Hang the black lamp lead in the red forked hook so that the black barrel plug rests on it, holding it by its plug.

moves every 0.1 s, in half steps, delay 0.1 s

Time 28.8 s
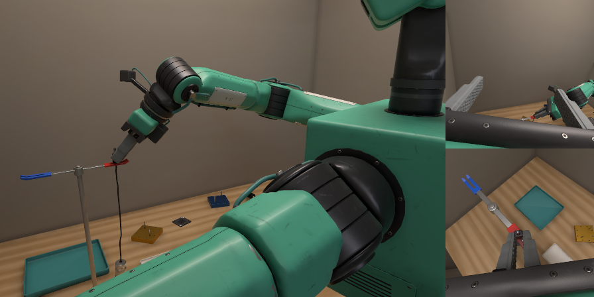C516 R442552408436576504507500600011e537528476 L419468336487507599599503513110e449553270

R504498500
hold
R502498501
hold
hold
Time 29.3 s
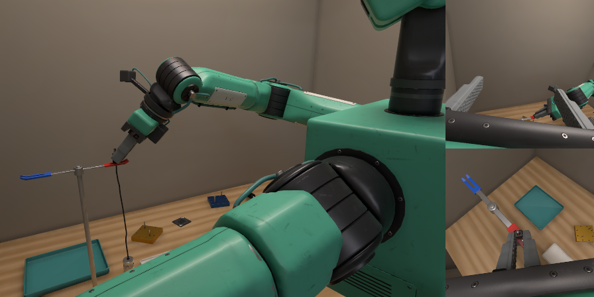C516 R442552408436577505507500600011e537528476 L419468336487507599599503513110e449553270

hold
hold
R503498499500500500523
hold
hold
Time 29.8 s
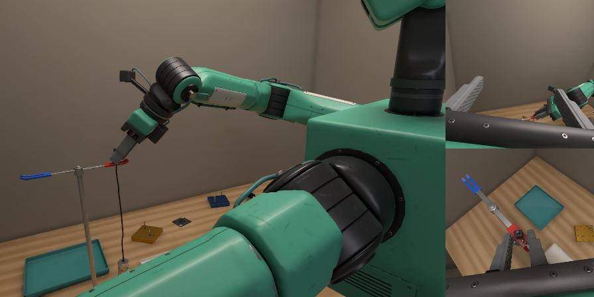C516 R442552408436577504507500600033e537528476 L419468336487507599599503513110e449553270

hold
R506494500500500500512
R513486500
R522472499
R533456497
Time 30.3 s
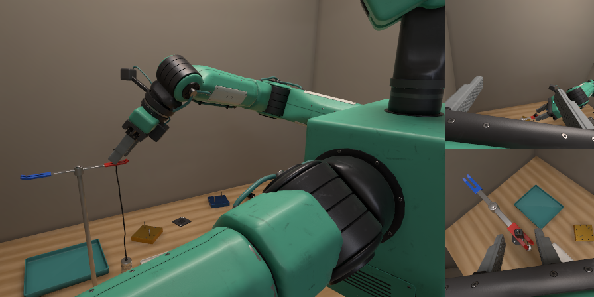C516 R444550408436577504507500600046e537527476 L419468336487507599599503513110e449553270

R541442498
R548436498
R546438498
R536454496
R522470498
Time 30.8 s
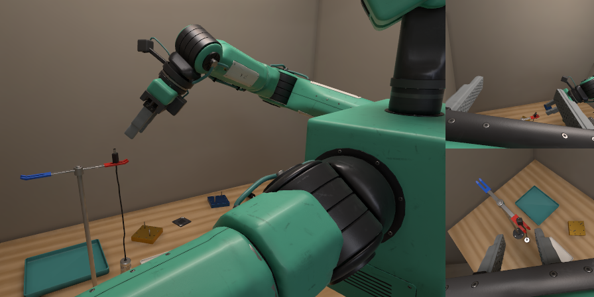C516 R454536407436577504507500600046e541518478 L419468336487507599599503513110e449553270

R513486500
hold
hold
R503498499
hold
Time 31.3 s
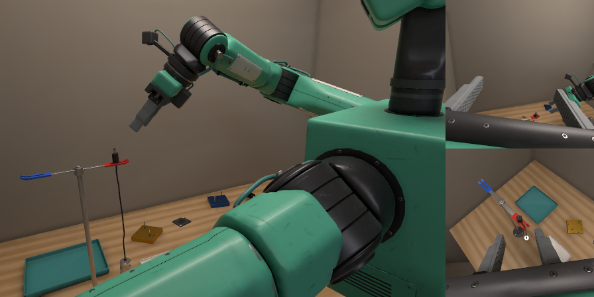C516 R455534407436577505507500600046e542517478 L419468336487507599599503513110e449553270

hold
hold
hold
hold
hold
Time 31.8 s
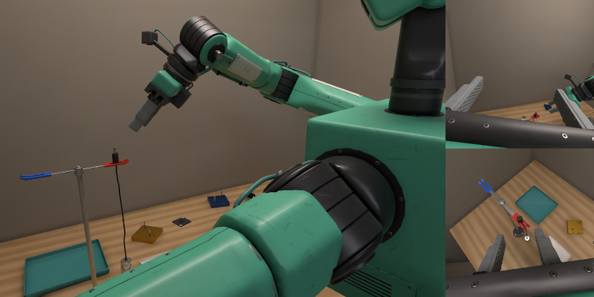C516 R455534407436577504507500600046e542517478 L419468336487507599599503513110e449553270

hold
hold
hold
hold
hold
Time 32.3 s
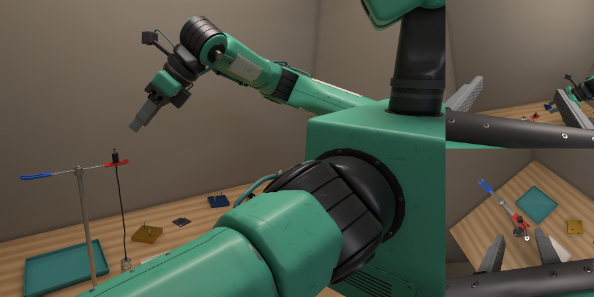C516 R455534407436577504507500600046e542517478 L419468336487507599599503513110e449553270

done
